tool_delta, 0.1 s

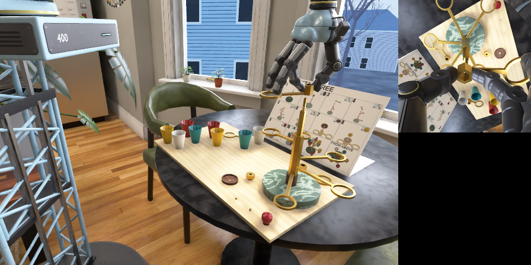R 288 158 666, 0 100 0, -100 0 -7, 17, tips 0 -21 175, 30 94 176, 0 19 177, -30 95 176. Base. Camera 513, 0 41 91, 100 1 0

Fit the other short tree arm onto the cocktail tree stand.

R500501502500500500485t500520492i500501500m500469486r500501500 B500500500
